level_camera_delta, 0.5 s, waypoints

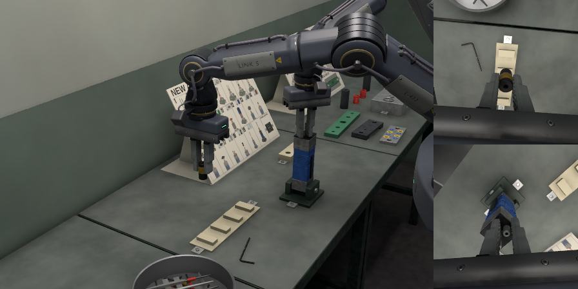R 218 521 1240, 0 100 0, -96 0 -28, 14. L -39 512 1030, 0 100 0, -83 0 55, 18. Base. Camera 721, -1 41 91, 100 2 0

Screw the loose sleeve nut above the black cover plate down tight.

R494501502500622500486 L500500500500500500494 B500500500
